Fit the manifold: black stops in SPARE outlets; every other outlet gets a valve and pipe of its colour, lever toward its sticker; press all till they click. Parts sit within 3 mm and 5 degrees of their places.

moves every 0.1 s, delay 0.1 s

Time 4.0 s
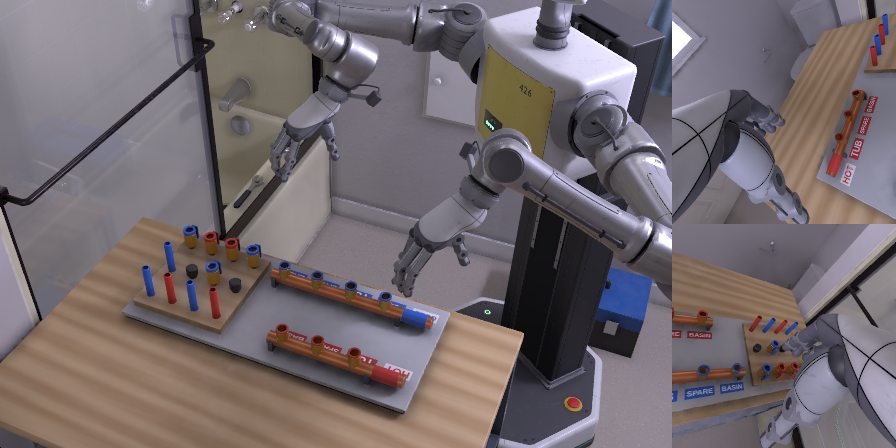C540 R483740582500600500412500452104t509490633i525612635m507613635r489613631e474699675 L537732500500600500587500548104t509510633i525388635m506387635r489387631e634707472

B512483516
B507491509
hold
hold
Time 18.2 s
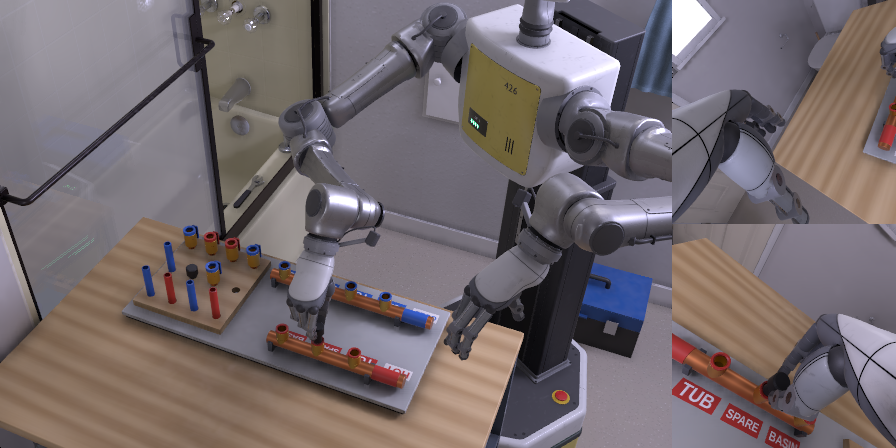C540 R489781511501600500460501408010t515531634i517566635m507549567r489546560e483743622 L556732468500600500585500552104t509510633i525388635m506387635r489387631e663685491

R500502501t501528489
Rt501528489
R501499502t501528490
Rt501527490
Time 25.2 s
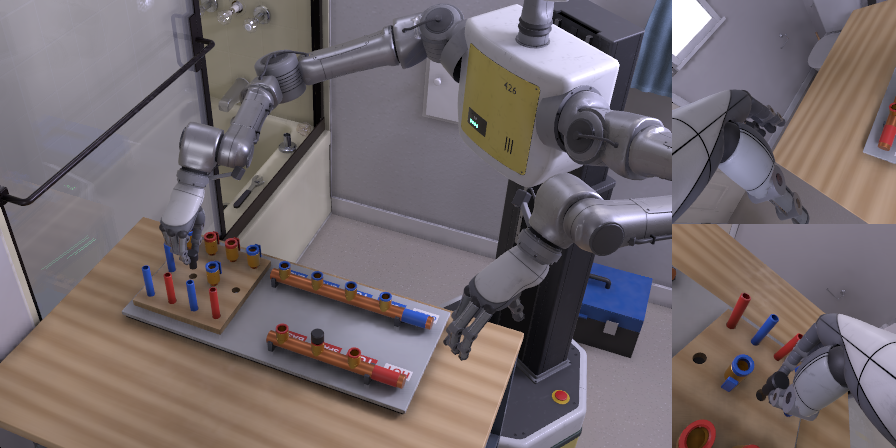C540 R423781565499600499460499409008t516532634i517566635m507548571r489545562e466738671 L556732468500600500585500552104t509510633i525388635m506387635r489387631e664685491

R538474495t505539482r500501499
R547487494t505539482e499497500
R553496493t505539482
R556502492t505539482
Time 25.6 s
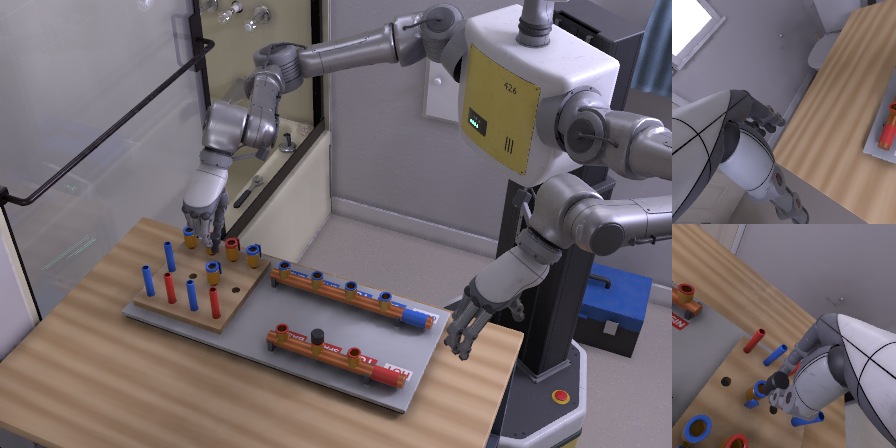C540 R438770563499600499459499409009t516532634i517566635m507549568r489546560e465734672 L556732468500600500585500552104t509510633i525388635m506387635r489387631e664685491

R556503492t505539482
R556503492t505539482
R556502492t505539482
R555502492t505539482
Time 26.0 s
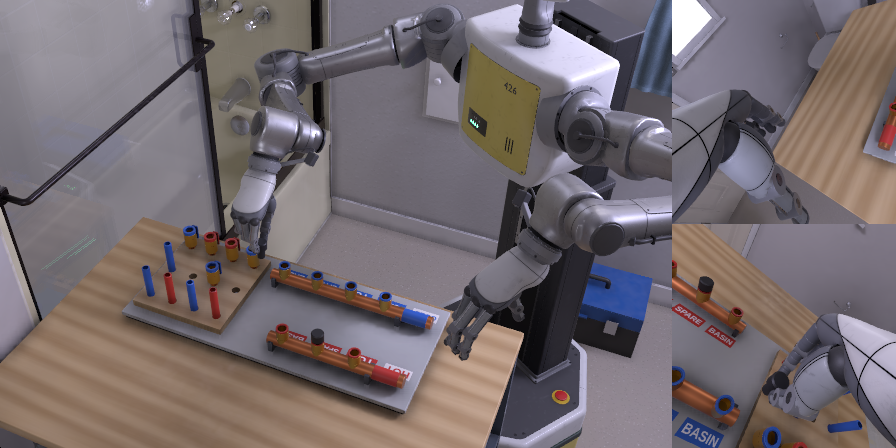C540 R462771559499600499459499409009t516532634i517566635m507549568r489546560e466739670 L556732468500600500585500552104t509510633i525388635m506387635r489387631e664685491

R552504492t505539482
R542508494t505539482
R529511497t505539482
R515511499t505539482
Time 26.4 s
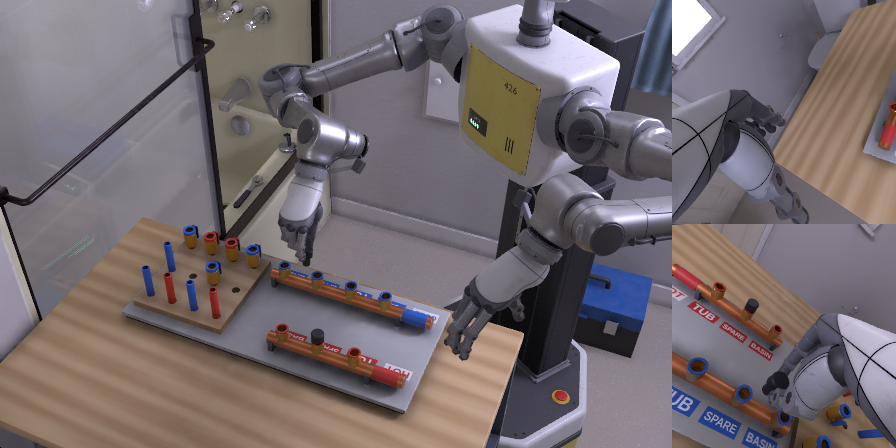C540 R484773555499600499459499409009t516532634i517566635m507549568r489546560e469745662 L556732468500600500585500552104t509510633i525388635m506387635r489387631e664685491

R505508501t505539482
R501504501500500499500t505539482
Rt505539482
Rt505539482
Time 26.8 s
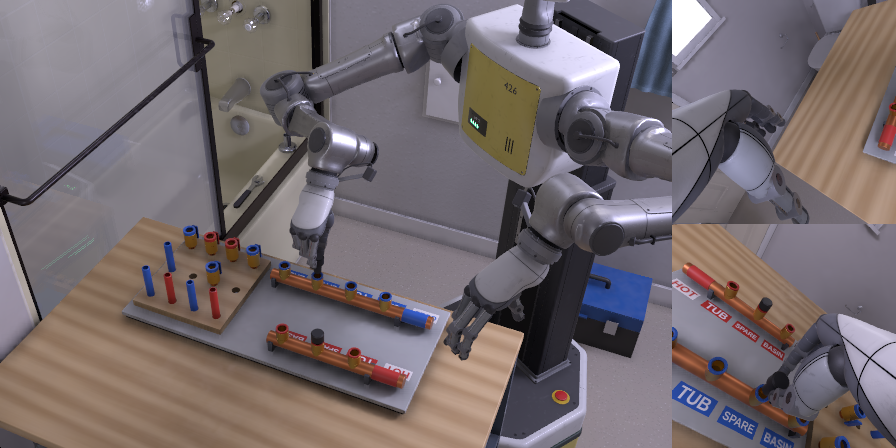C540 R488777555500600500459500409009t516532634i517566635m507549568r489546560e470748661 L556732468500600500585500552104t509510633i525388635m506387635r489387631e663685491

Rt505539482
Rt505539482
R499501503500500499500t505539482
R498503503499500497500t505539482
R499505503499500497500t505539482
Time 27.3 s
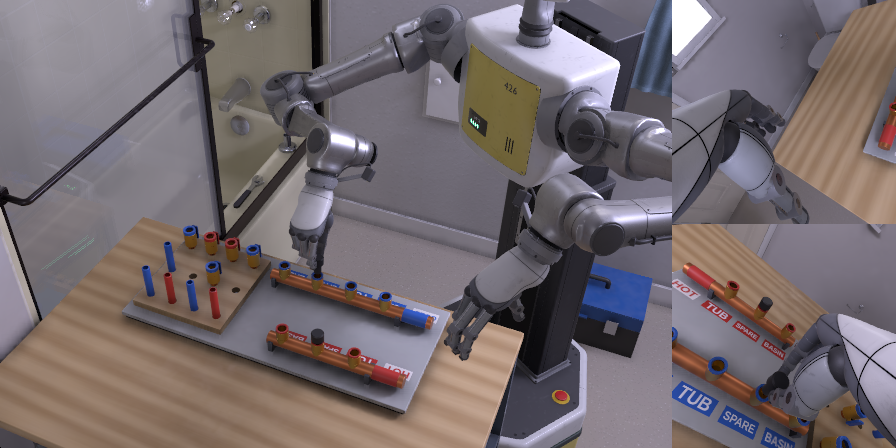C540 R488777555501600500459500409009t516532634i517566635m507549568r489546560e470748661 L556732468500600500585500552104t509510633i525388635m506387635r489387631e664685491

R500505502t505539482
R500505502t505539482
R500505501t505539482
R500505501t505539482
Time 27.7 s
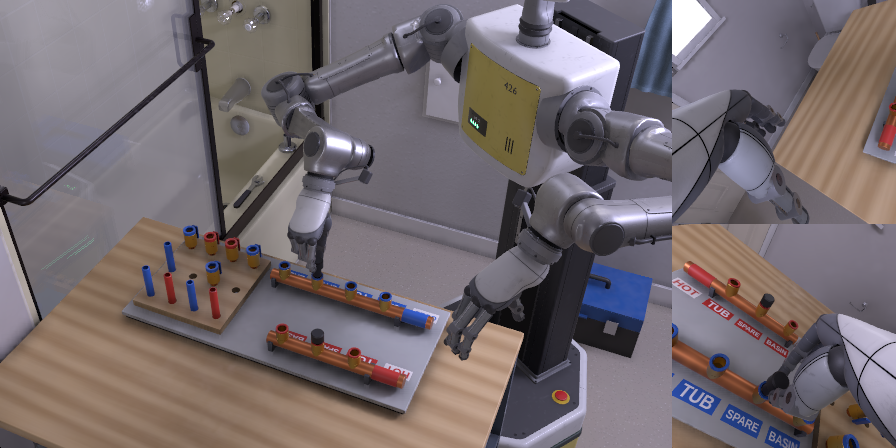C540 R487780555503600499459500409009t516532634i517566635m507549568r489546560e471750663 L556732468500600500585500552104t509510633i525388635m506387635r489387631e664685491

R501504502t505539482
Rt505539482
Rt505539482
Rt505539482
Rt505539482
R500503501t505539482
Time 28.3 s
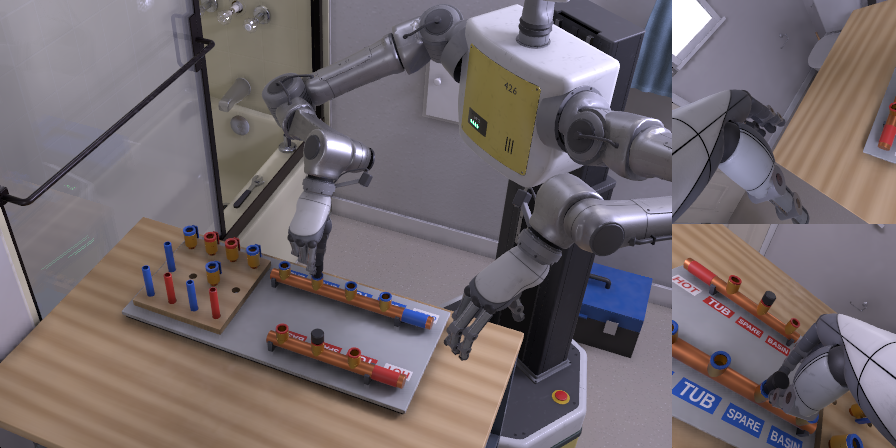C540 R488781555503600499459500409008t516533634i517566635m507549568r489546560e471751663 L556732468500600500585500552104t509510633i525388635m506387635r489387631e664685491

R500508501t505539482
R501512501t505539482
R501512501t505539482
R500512502t504539482e502504501
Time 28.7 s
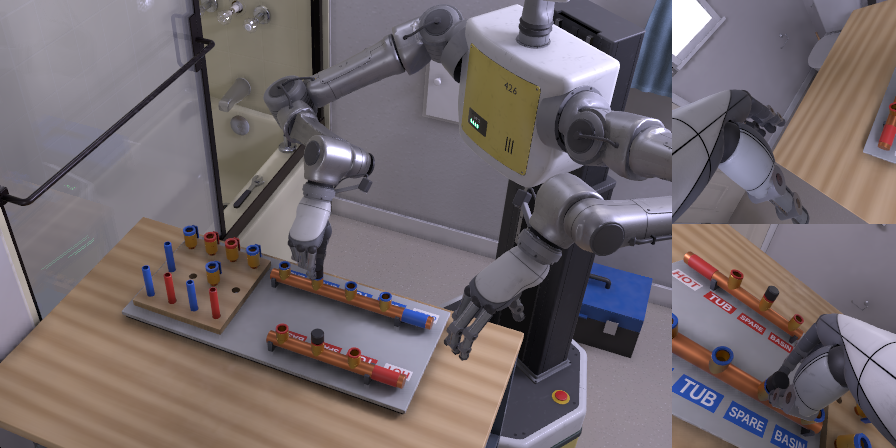C540 R487785555503600499459500409008t516532634i517566635m507549568r489546560e472753663 L556732468500600500585500552104t509510633i525388635m506387635r489387631e663685491

R500516502t504539482
R500517501t505539482
R500517502t505539483i508462480
R501514502t505539482
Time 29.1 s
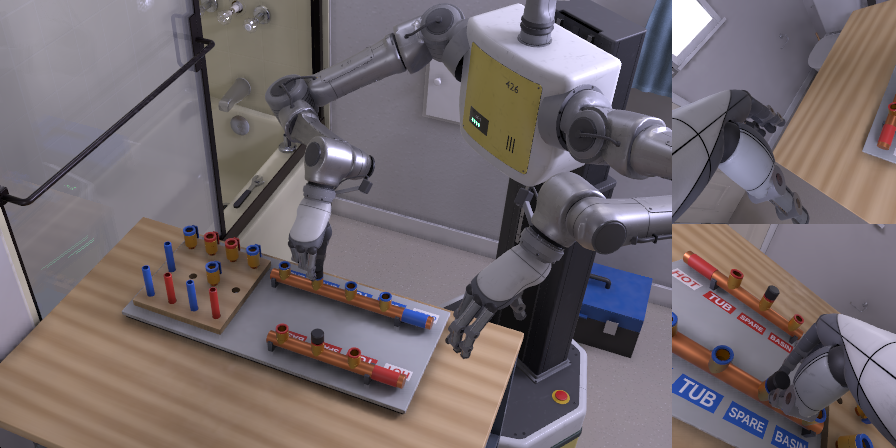C540 R487785555502600498460499409009t516532634i517565635m507549568r489546560e472753664 L556732468500600500585500552104t509510633i525388635m506387635r489387631e663686491

R501509502t505539482
R501507502t505539482
R501507502t505539482
Rt505539482
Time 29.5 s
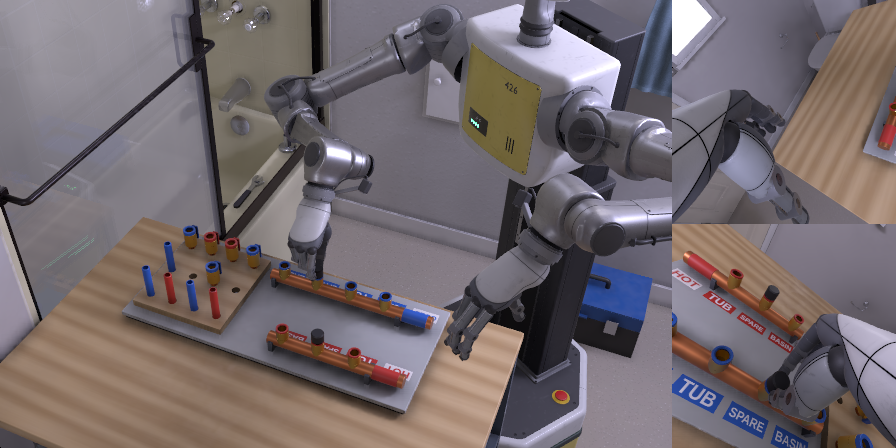C540 R487785555503600499460500409009t516532634i517565635m507549568r489546560e472753663 L556733468500600500585500552104t509510633i525388635m506387635r489387631e663686491

Rt505539482
Rt505539482
R501506502t502521493i504480492
R501503502500500500500t500501500i500499500
R500501501t500499500i500501500
hold
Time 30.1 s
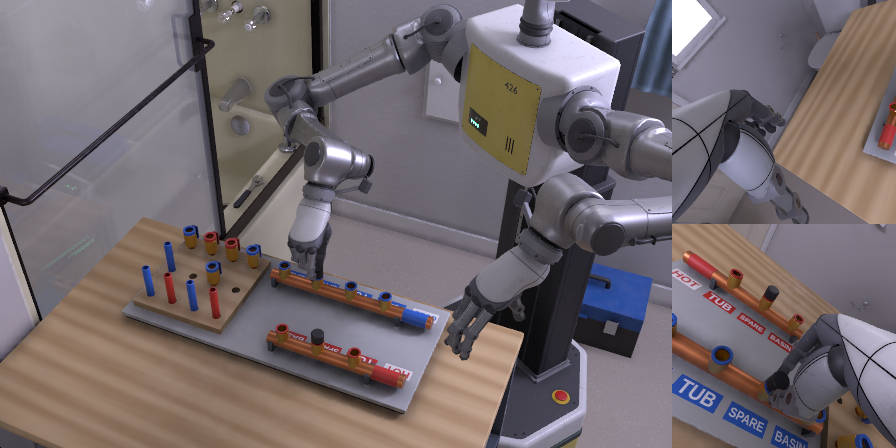C540 R487785555502600498459499409011t515531634i517566635m507549568r489546560e472753664 L556732468500600500585500552104t509510633i525388635m506387635r489387631e663686491

R501500501t500500499i499500500
R501498502i499501500
R498497503t499497500i499505500m500500501r500500501
R493496505t499493500i500510499m500500502r500498505
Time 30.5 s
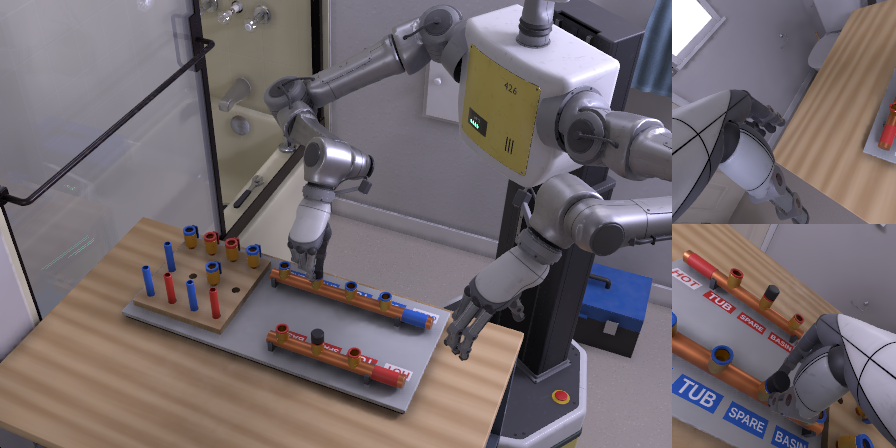C540 R487785555503600499459500409013t515529633i516568636m507549568r489546560e472753664 L556732468500600500585500552104t509510633i525388635m506387635r489387631e664685491

R485494510t498491501i500513500m500498507r500499506
R474491516500501501500t498490500i500512500m500499505r500499506
R465490521t499492500i500510500m499498508r500499506
R460489524500501501500i500506500m499500506r500499505
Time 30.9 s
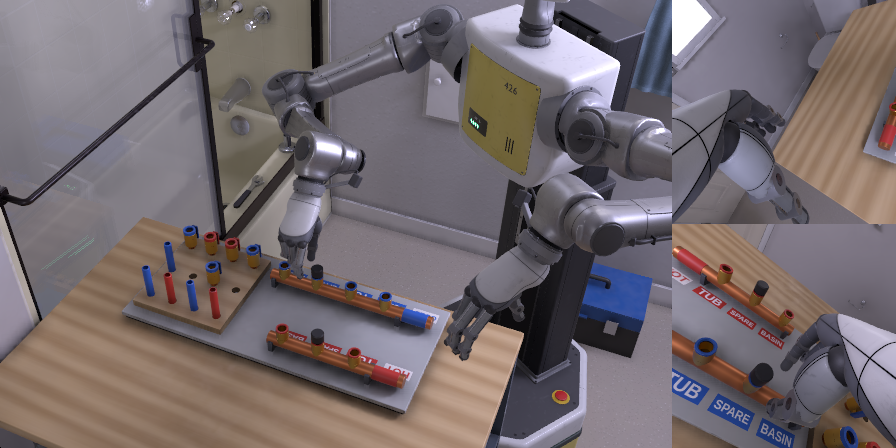C540 R478783560502600499459499409029t513519634i516582635m507547574r489545567e470748671 L556732468500600500585500552104t509510633i525388635m506387635r489387631e664685491

R458488524501502501500m499500506
R458487524
R459487524m500500501e496481522
R459487524500501501500e497481522
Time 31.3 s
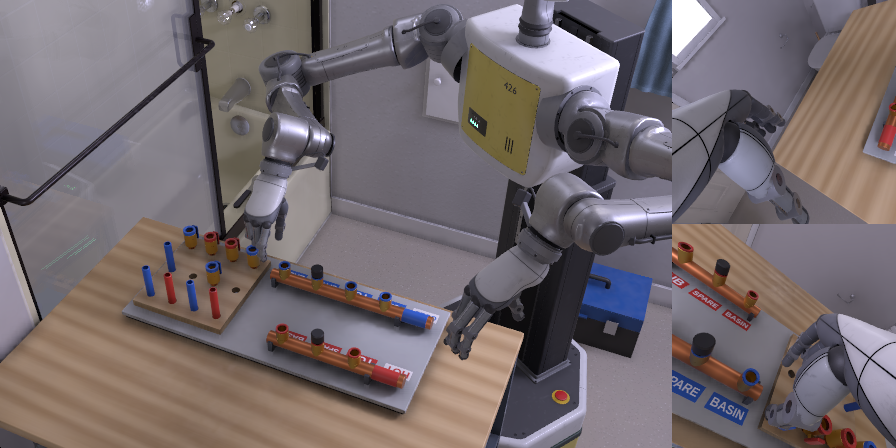C540 R462778569501600500457500410035t513516634i516586635m506547580r489544571e468743680 L556732468500600500585500552104t509510633i525388635m506387635r489387631e664685491

R462489522500502501500e498484517
R468493519
R476496514
R487499509
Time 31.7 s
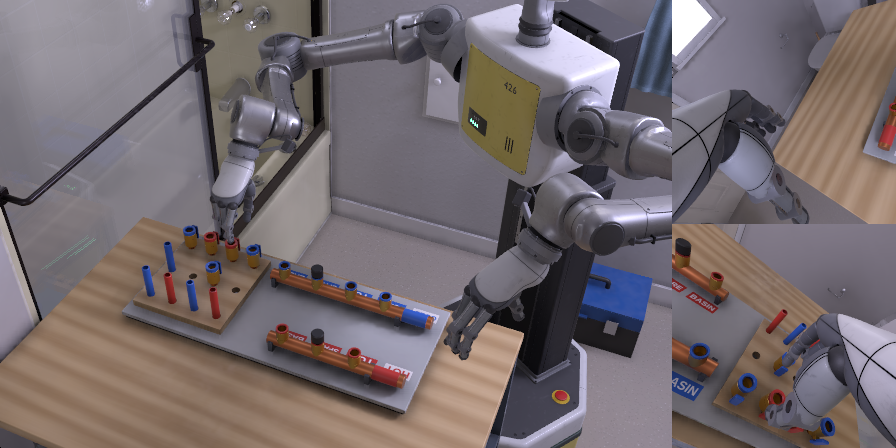C540 R446774577500600500456500410035t513515634i516586635m506547580r489544571e467736688 L556732468500600500585500552104t509510633i525388635m506387635r489387631e664685491

R496500504
R499500502
hold
hold
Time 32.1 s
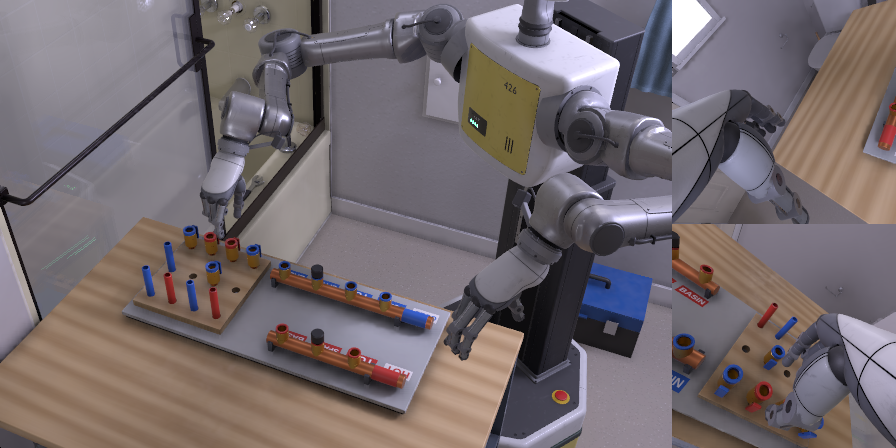C540 R442774579500600500456500410035t513515634i516586635m506547580r489544571e467735690 L556732468500600500585500552104t509510633i525388635m506387635r489387631e664685491

R501512501t500501500i500498500
R501523501t501504500i500495500
R500530502500500501500
R500530501i500495500
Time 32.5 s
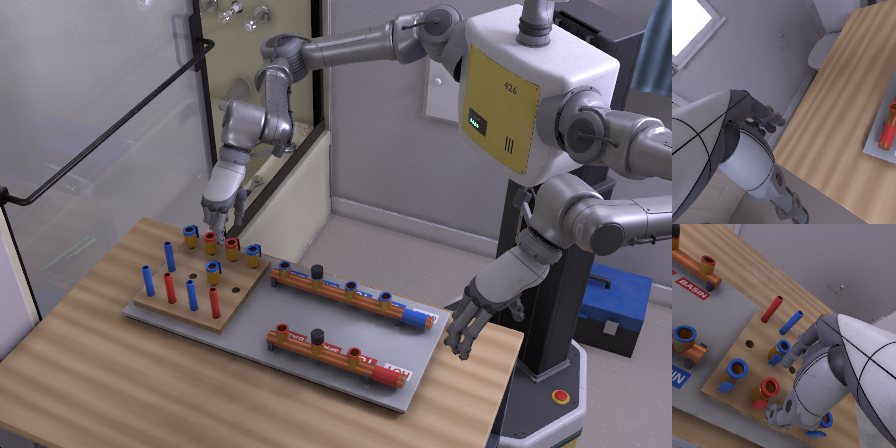C540 R442781579500600500456500410031t513517634i516583635m506547580r489544571e468738689 L556732468500600500585500552104t509510633i525388635m506387635r489387631e664685491

R501523501t500502500i500495500
R501515502t500502500
Rt501503500i500496500
R501501501t501503500i500495500
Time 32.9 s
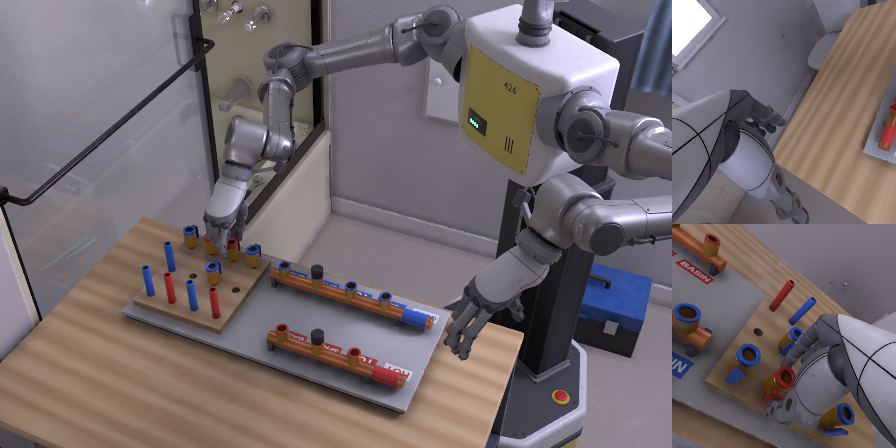C540 R442790579500600500456500410026t514520634i516578635m506547580r489544571e469744690 L556732468500600500585500552104t509510633i525388635m506387635r489387631e664685491

Rt501503500
Rt501503500i500495500
Rt501504501i500495500
Rt500500501i500499499
Rt501515497i502484496m500500499r500500499
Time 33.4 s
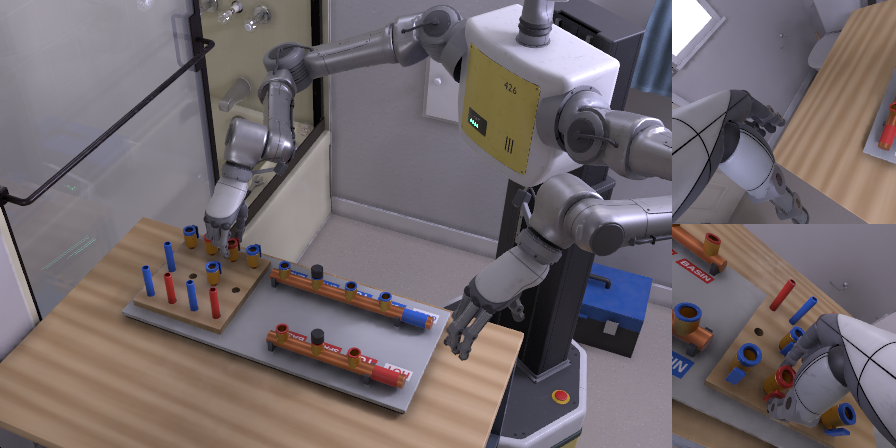C540 R442790579499600500456500410021t514523634i517574636m506547580r489544571e470744689 L556732468500600500585500552104t509510633i525388635m506387635r489387631e664685491

Rt503532489i505470488m500500497r500500497
R500496502t505543483i507461482
R500490501t504538486i505464484m500500496r500500497
R501480500t503530490i502469487m500500497r500500497
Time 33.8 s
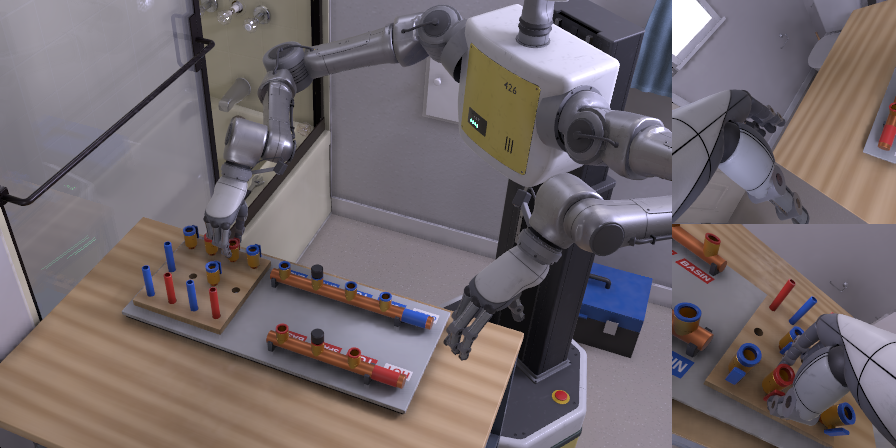C540 R442790579499600500456500410017t515526634i520572635m506547577r489544568e470744690 L556732468500600500585500552104t509510633i525388635m506387635r489387631e664685491

R502470500t502522494i503477493m500500497r500500497
R505462496t502521494i504479493m500500497r500500497
R509459491t502526492i504475491m500500497r500501497
R516464482t502530490i505470489m500500497r500501497
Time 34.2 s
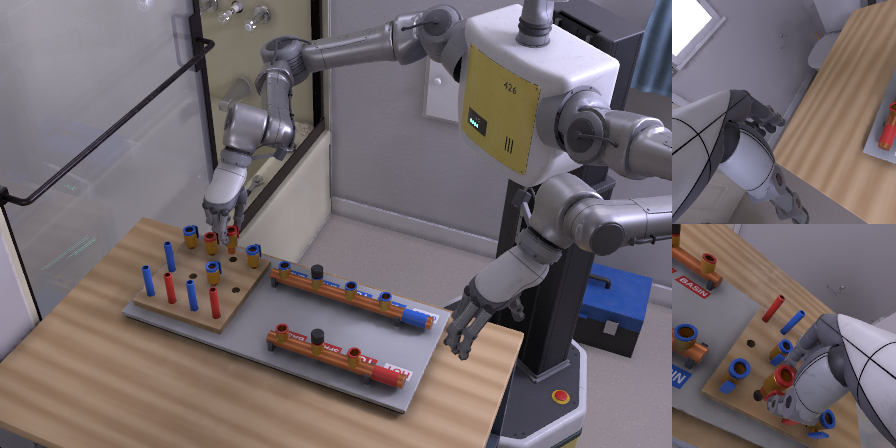C540 R443778578499600500456500410018t514525634i516572635m507547574r489544565e468738689 L556732468500600500585500552104t509510633i525388635m506387635r489387631e664685491

R524474474t503533488i506466486m500500497r500501497e493487471
R530484466t504537486i507463484m500500497r500501498
R533492462t504541483i508459480m500501498r500501498
R535496461t504541483m500501498r500501499
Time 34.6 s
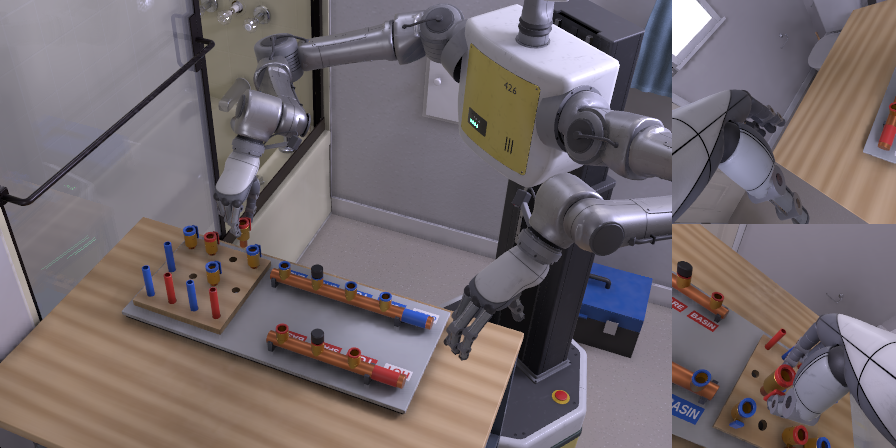C540 R452767567499600500456500410017t515526634i516572635m507547570r489545561e465733678 L556732468500600500585500552104t509510633i525388635m506387635r489387631e664685491

R536497461t504540483m500502499
R535497461t504540483
R536497461t504540483
R535497461t504540484
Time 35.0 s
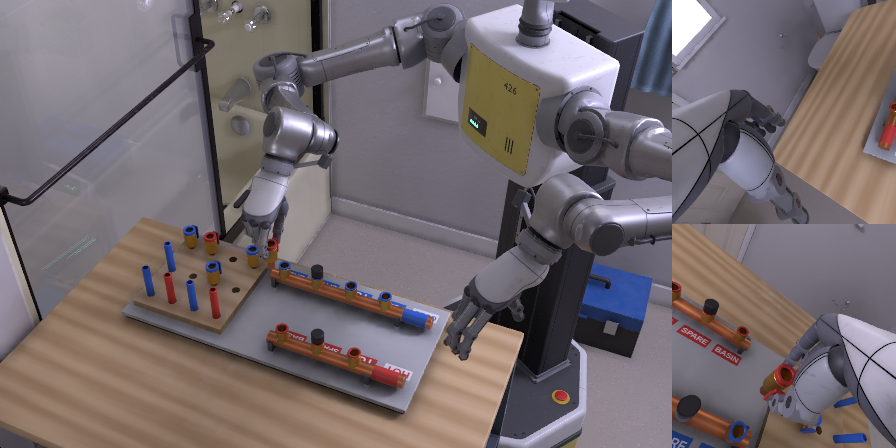C540 R470766547499600500456500410018t515527634i517573635m507549568r489546560e467735654 L556732468500600500585500552104t509510633i525388635m506387635r489387631e664685491

R535497460t503540484e511497454
R535497461t503540483
R536496461t503540483
R536497461t503540483
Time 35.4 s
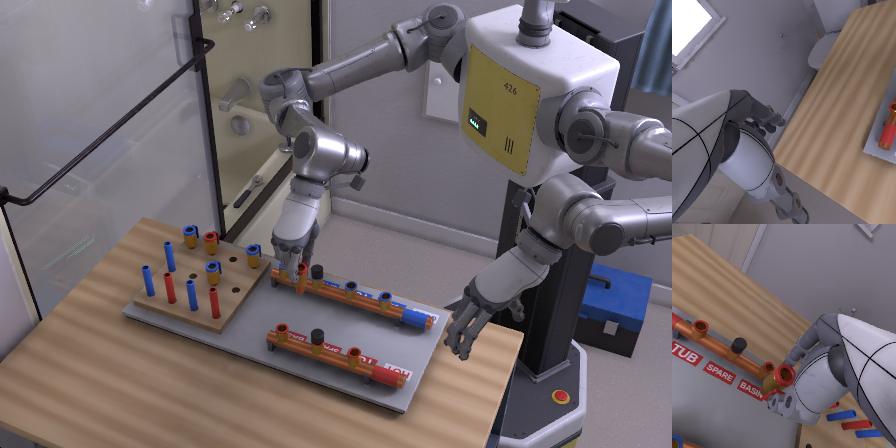C540 R483765532499600501456500410018t515527634i517573635m507549568r489546560e471734639 L556732468500600500585500552104t509510633i525388635m506387635r489387631e664685491

R535499461t503540483
R534504462t503540483
R532509464t503540483
R526514472t503540483e522503471
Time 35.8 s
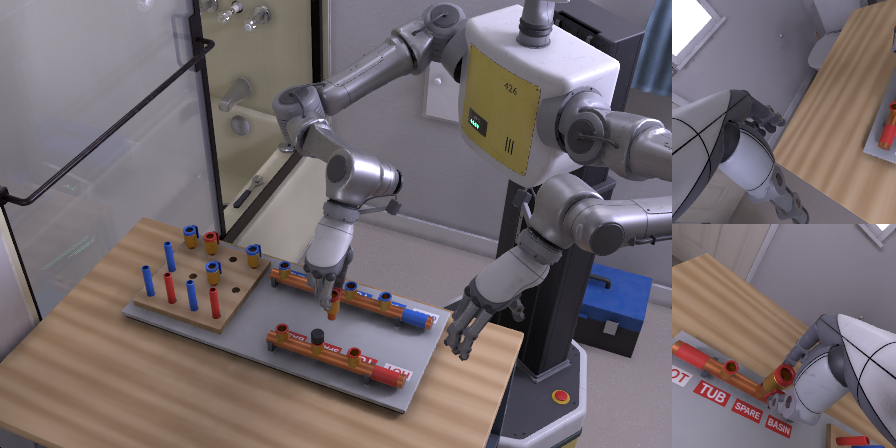C540 R498766514499600501456500410018t515527634i517573635m507549568r489546560e481734620 L556732468500600500585500552104t509510633i525388635m506387635r489387631e664685491

R518516481t503540483
R509512491t503540483
R503508498t503540483
Rt503540483
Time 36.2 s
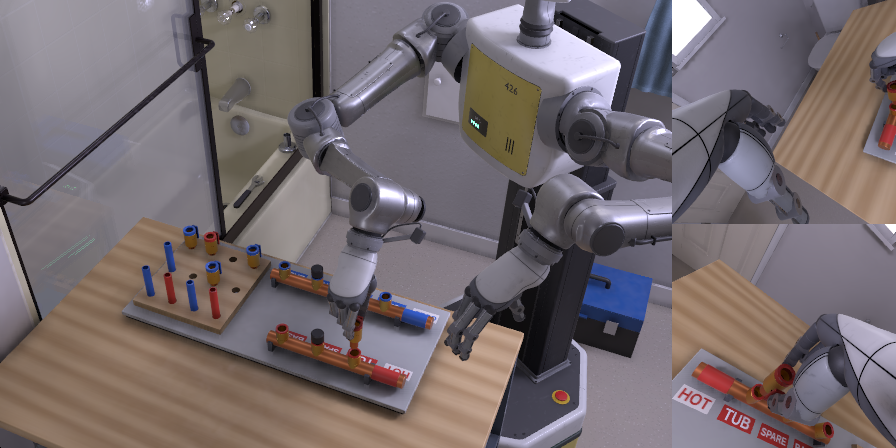C540 R507773504499600501456500410018t515527634i517573635m507549568r489546560e488736611 L556732468500600500585500552104t509510633i525388635m506387635r489387631e663685491

R500500502t503540483
Rt503540483
Rt503540483
Rt503540483
R500501503498502498500t503540483
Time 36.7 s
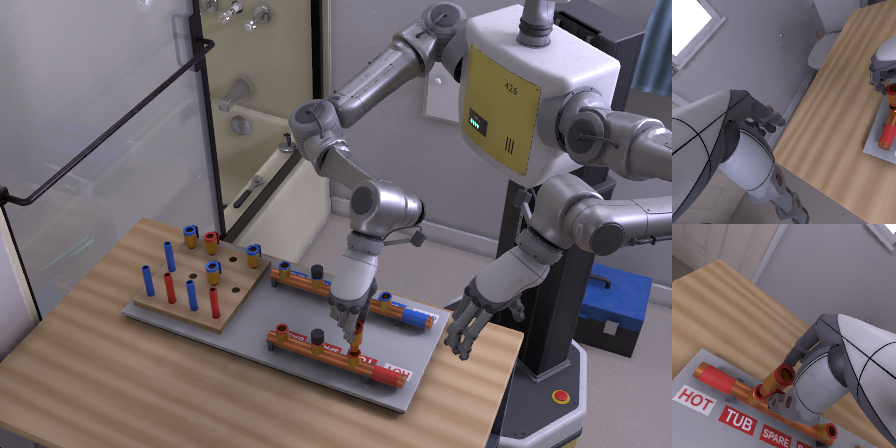C540 R507773504499600500456500410018t515527634i517573635m507549568r489546560e488737611 L556732468500600500585500552104t509510633i525388635m506387635r489387631e664685491

R499503504495503497500t503540483
R499504504496502497500t503540483
R500504502t503540483
R501505501t503540483
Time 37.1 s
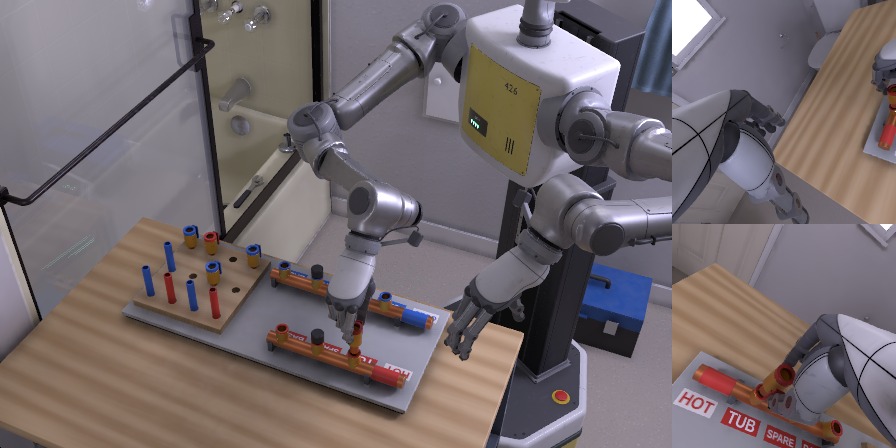C540 R506775505503600496453498412018t515527634i517573635m507549568r489546560e488740614 L556732468500600500585500552104t509510633i525388635m506387635r489387631e664685491

R501505501t503540483
R501504501t503540483
Rt502540483
Rt502540483
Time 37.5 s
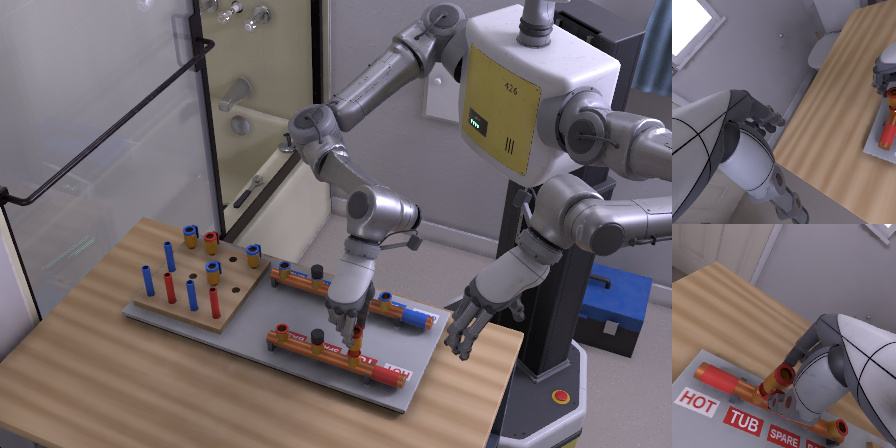C540 R507777505503600496453498412018t515527634i517573635m507549568r489546560e488741614 L556732468500600500585500552104t509510633i525388635m506387635r489387631e664685491

Rt502540484
Rt502540484
R500501502t502540483
R500506502t502540483
R501513502t502540483
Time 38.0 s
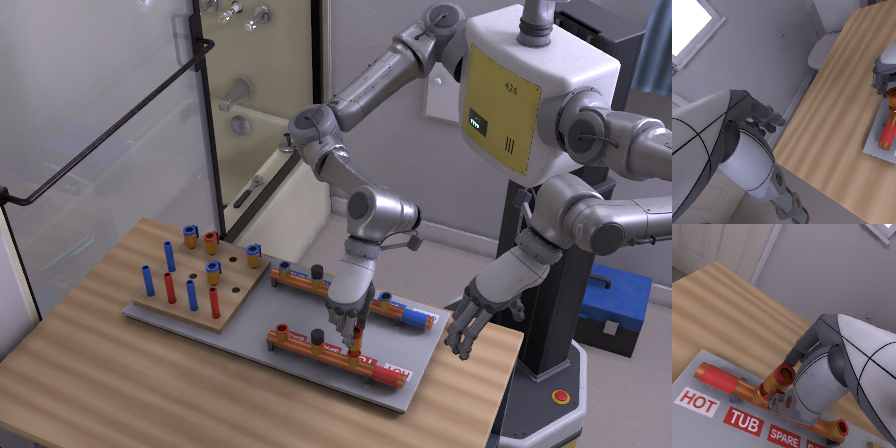C540 R507777505503600496453498412018t515527634i517573635m507549568r489546560e488742614 L556732468500600500585500552104t509510633i525388635m506387635r489387631e663685491

R501516501t502540484
R500517502t502540484
R500519502t502540483
R500520501t504540484i507459481
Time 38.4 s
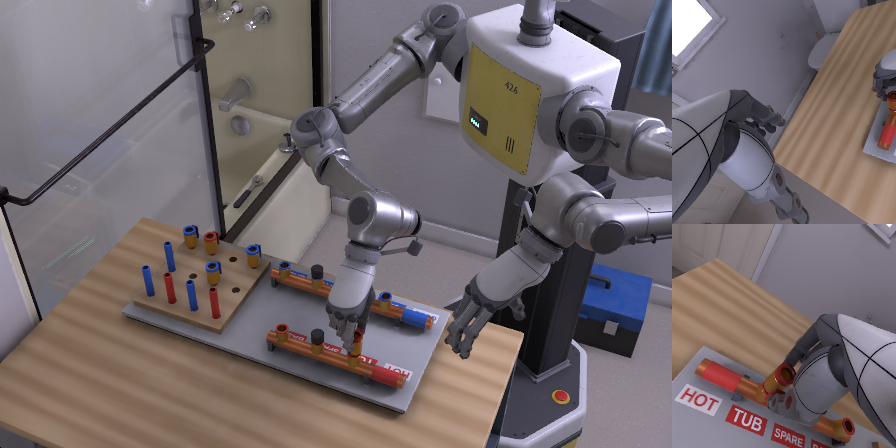C540 R507781505503600495453497412018t515527634i516573635m507549568r489546560e489745614 L556732468500600500585500552104t509510633i525388635m506387635r489387631e663686491

R500518501t504540483
Rt504540483
R501509501t504540483
R501505501t504540484
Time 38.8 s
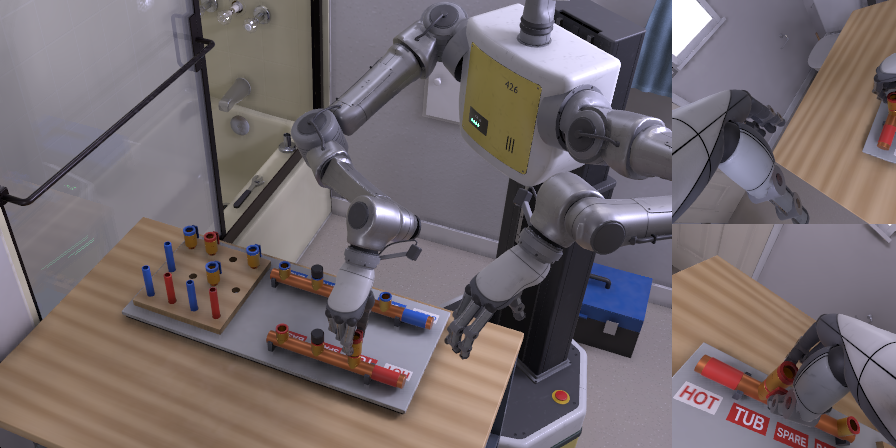C540 R507783505503600495453497412018t515526633i516572635m507549568r489546560e489745614 L556732468500600500585500552104t509510633i525388635m506387635r489387631e663686491

R501504501501500500500t504540484e500498499
R501504502t504540484
R501504502t504541484
Rt504540484
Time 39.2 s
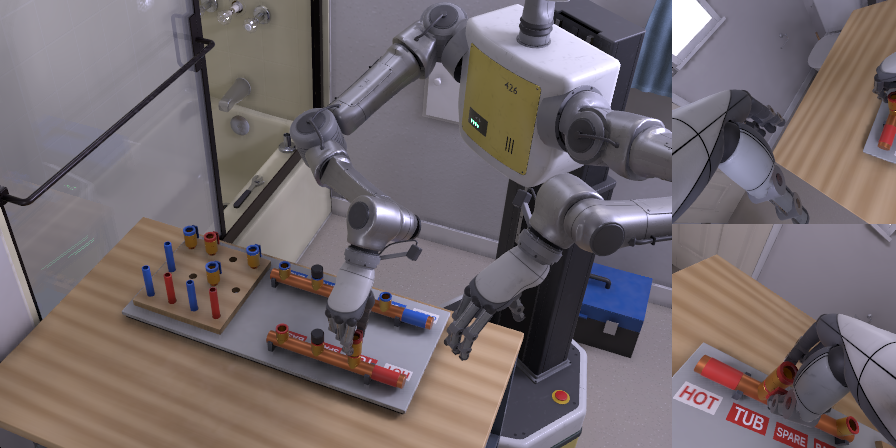C540 R506783505502600495453497412018t515526633i517572635m507549568r489546560e489744614 L556732468500600500585500552104t509510633i525388635m506387635r489387631e663686491

Rt504535487i506465485
Rt501515497i502484496
R500503502500500500500t500499500i501500500
R500502502i501501500
Ri500501500
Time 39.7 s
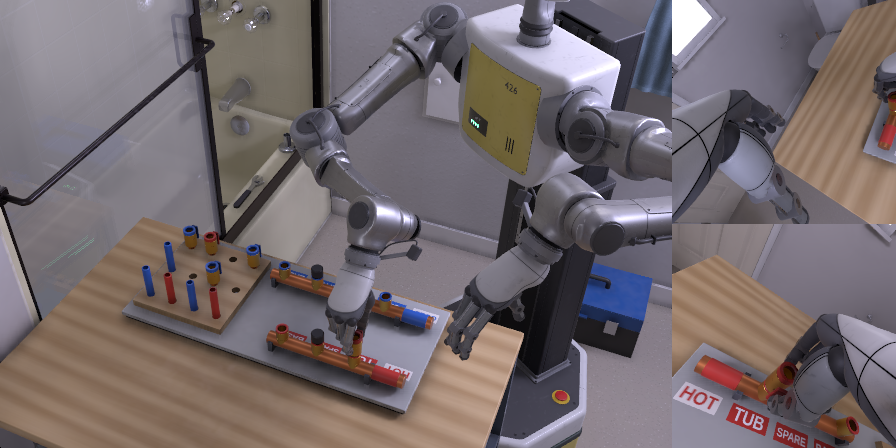C540 R506783505502600495453497412020t514525634i516573635m507549568r489546560e489744614 L556732468500600500585500552104t509510633i525388635m506387635r489387631e663685491

R501500502t500500499
R501498502t500499500i500501500
R500494502t499494500i500506500m500499502r500499502
R499491503t499492500i500511500m500498507r500499506
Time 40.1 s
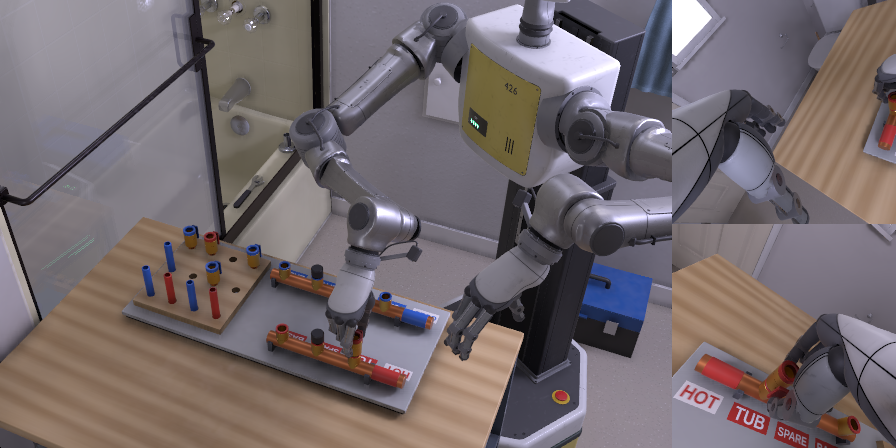C540 R507783505502600495453497412023t514523633i516575635m507549568r489546560e489745615 L556732468500600500585500552104t509510633i525388635m506387635r489387631e664685491

R494487510t499492500i500512500m500498508r500497507
R487483519t499496500i500506500m500499508r500498507
R479484530501500501500t500499501m500500506r500499505
R473489539e477495533
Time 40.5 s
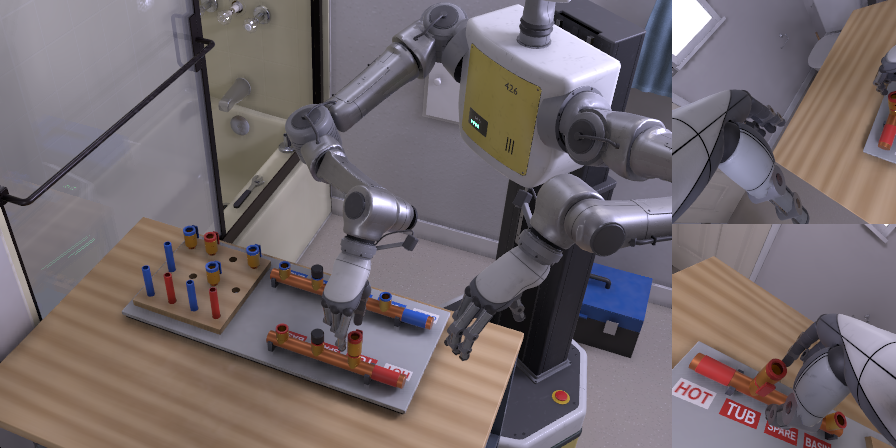C540 R502777510502600495453497412035t513515633i516587635m507547577r489543568e483742621 L556732468500600500585500552104t509510633i525388635m506387635r489387631e663685491

R469493544r500500502e475496541
R468496545501499500500
R468498545502499500500r500500501
R468498544502499500500
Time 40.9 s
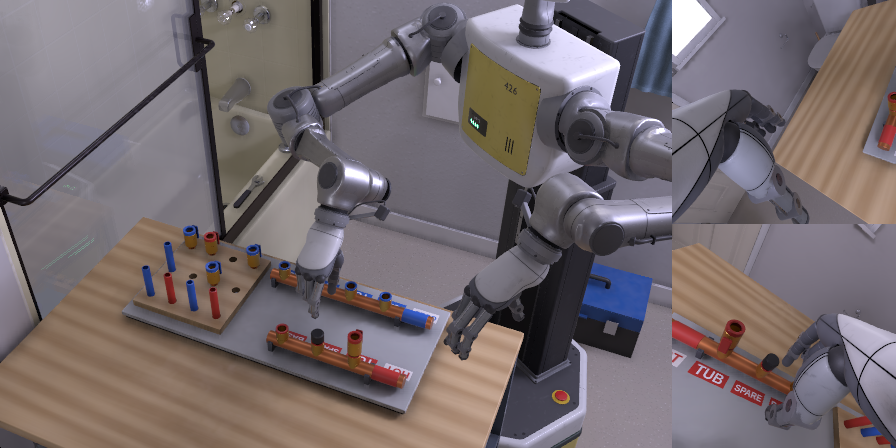C540 R491775526501600496453497412035t513515634i516586635m507547580r489543571e475742635 L556732468500600500585500552104t509510633i525388635m506387635r489387631e664685491

R468498545
R468497545502499500500
R468497545e490492543
R468498544502500501500e492490544
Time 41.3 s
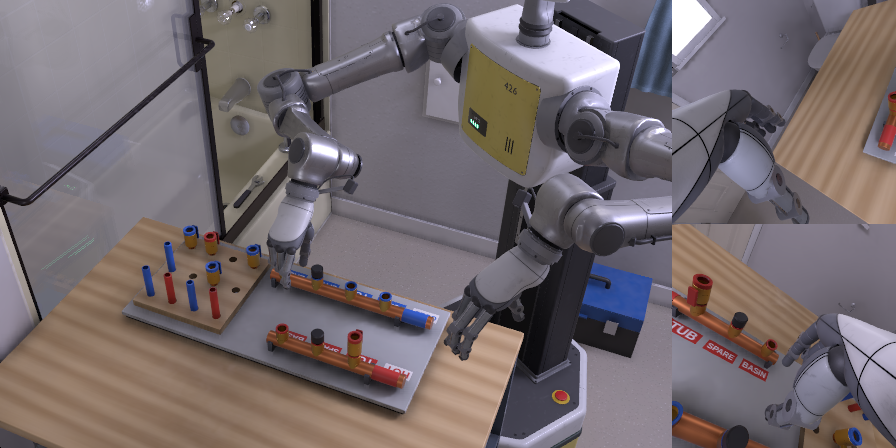C540 R476774545501600498455498411035t513515634i516586635m507547580r489543571e469741655 L556732468500600500585500552104t509510633i525388635m506387635r489387631e664685491

R469497544e494489544
R469497544501499500500
R471499540501499500500
R475500535
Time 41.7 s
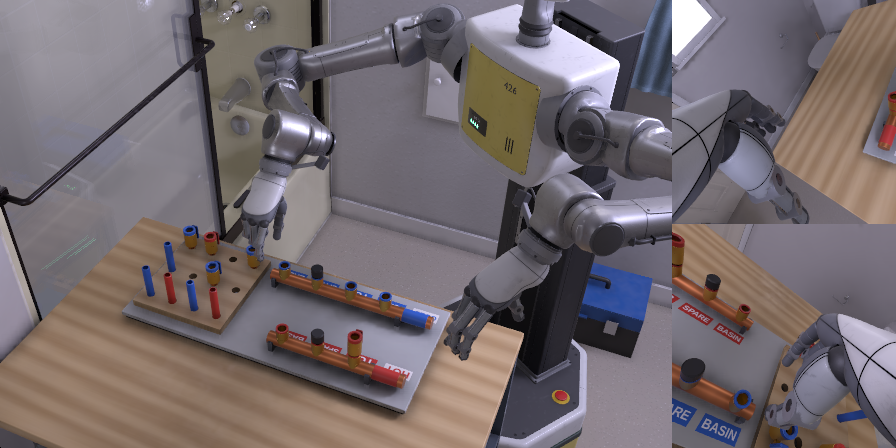C540 R461773566500600499456499410035t513515634i516586635m507547580r489543571e466736679 L556732468500600500585500552104t509510633i525388635m506387635r489387631e664685491

R484503525
R492502513
R497501505
hold
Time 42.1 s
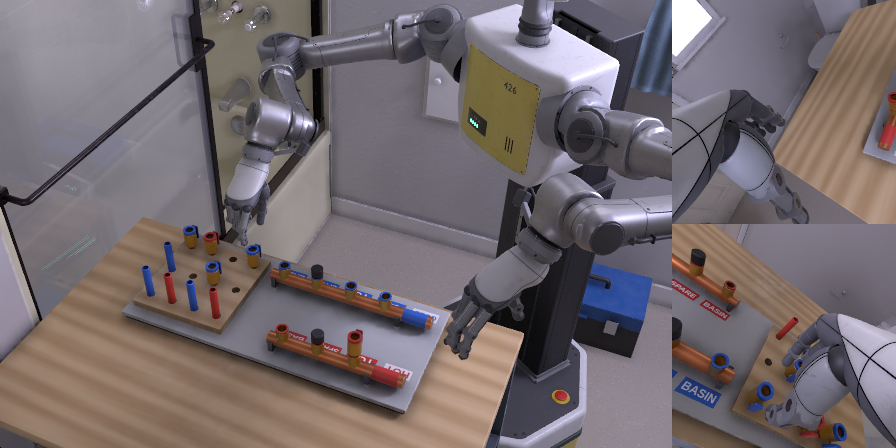C540 R455774574500600500456500410035t513515634i516586635m507547580r489543571e466735686 L556732468500600500585500552104t509510633i525388635m506387635r489387631e664685491

hold
hold
R500511501t500501500i500497500
R500523500t501503500i500495500
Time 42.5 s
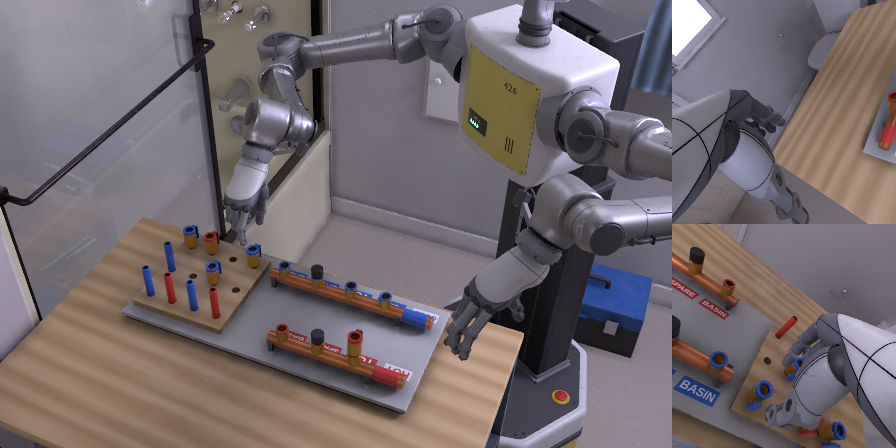C540 R454775574500600500455500410035t513515634i516586635m507547580r489543571e466735686 L556732468500600500585500552104t509510633i525388635m506387635r489387631e664685491

R500529500
R500529501t501503500i500496500
R500523502t501503500i500496500
R500515502i500496500
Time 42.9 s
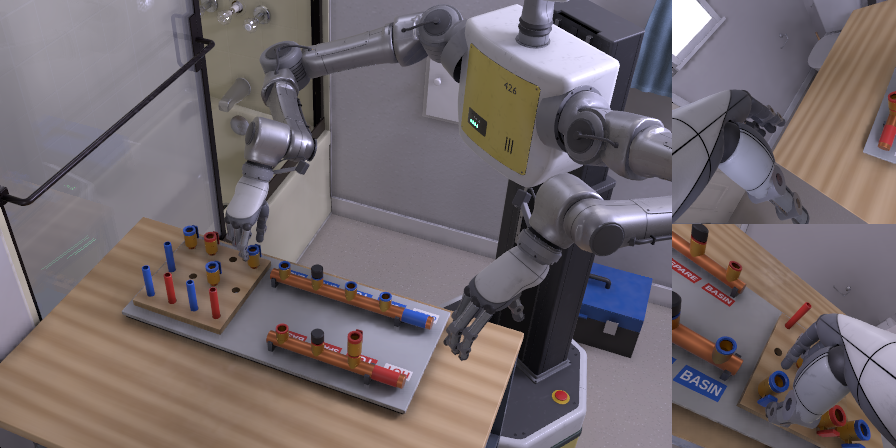C540 R454788574500600500455500410028t513519634i517580635m507547580r489543571e469743686 L556732468500600500585500552104t509510633i525388635m506387635r489387631e664685491

R501506501t501503500i500496500
Rt501504500i500496500
Rt501504500i500496500
Rt501504500i500496500
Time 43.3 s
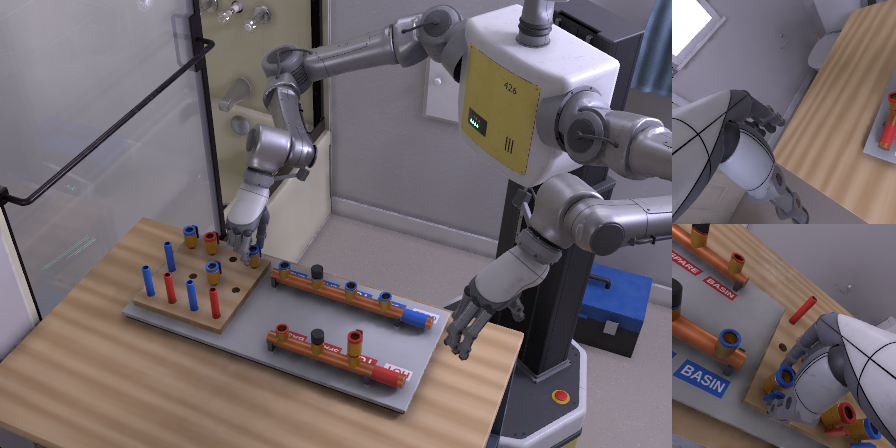C540 R454790574500600500455500410022t514523634i517576635m507547580r489543571e469745686 L556732468500600500585500552104t509510633i525388635m506387635r489387631e664685491

Rt501504500i500496500
Rt500501500i499500500
Rt501516496i501485496m500500499r500500499
Rt503532490i504470489m500500497r500500497
R500495501t505542483i507460482m500500496
